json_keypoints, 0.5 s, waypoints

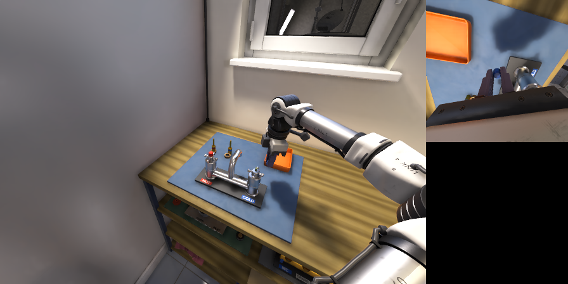R 753 -76 111, 0 0 -100, -98 -19 0, 17. Base. Camera 255 22 526, 79 20 -58, 25 -97 0
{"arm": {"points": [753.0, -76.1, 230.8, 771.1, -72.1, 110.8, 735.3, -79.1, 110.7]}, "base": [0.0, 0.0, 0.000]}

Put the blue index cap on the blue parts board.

{"arm": {"points": [769.1, -87.3, 146.2, 780.0, -88.6, 26.3, 760.2, -85.5, 26.1]}, "base": [-0.1, 0.0, 0.000]}
